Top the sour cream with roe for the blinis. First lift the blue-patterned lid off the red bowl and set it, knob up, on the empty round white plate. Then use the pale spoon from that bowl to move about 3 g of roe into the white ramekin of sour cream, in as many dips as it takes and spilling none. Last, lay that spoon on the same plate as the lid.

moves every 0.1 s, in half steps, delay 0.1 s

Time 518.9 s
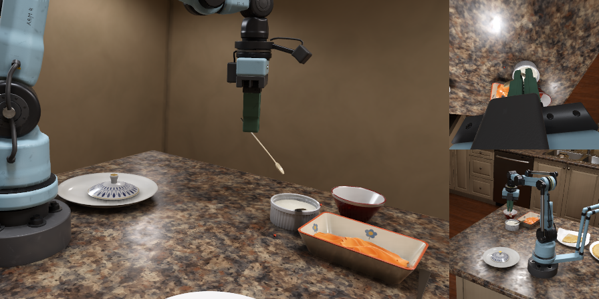C514 R517537436505600500516499599006

hold
hold
hold
hold
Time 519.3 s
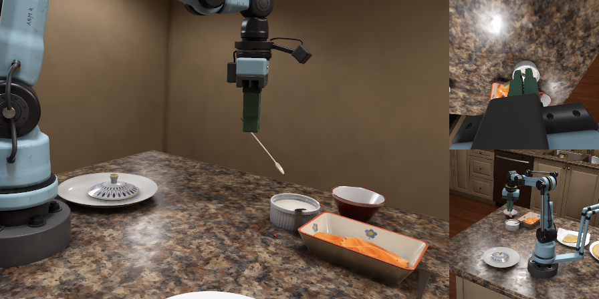C514 R517537436505600500516499599006

hold
hold
hold
hold
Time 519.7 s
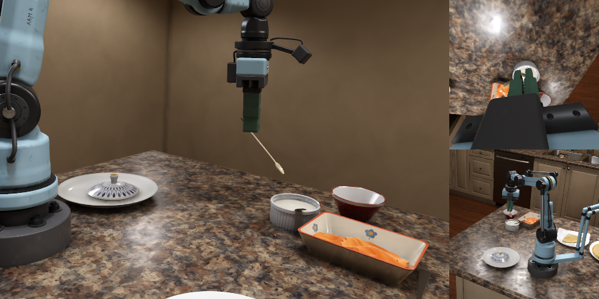C514 R517537436505600500516499599006

hold
hold
hold
hold
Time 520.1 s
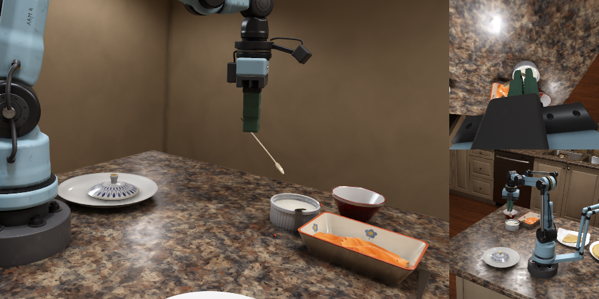C514 R517537436505600500516499599006

hold
hold
hold
hold
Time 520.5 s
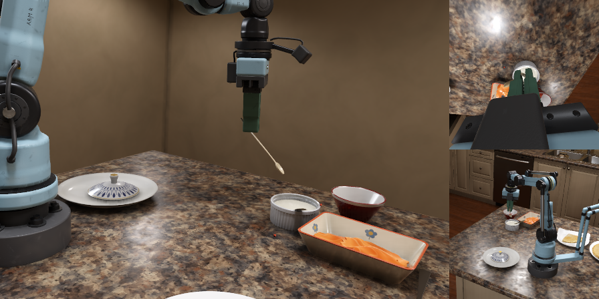C514 R517537436505600500516499599006

hold
hold
hold
hold
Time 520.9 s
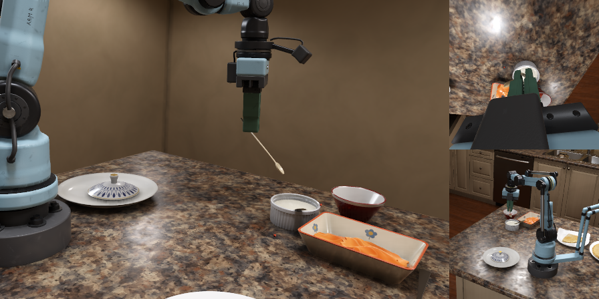C514 R517537436505600500516499599006

hold
hold
hold
R548504514503522500500
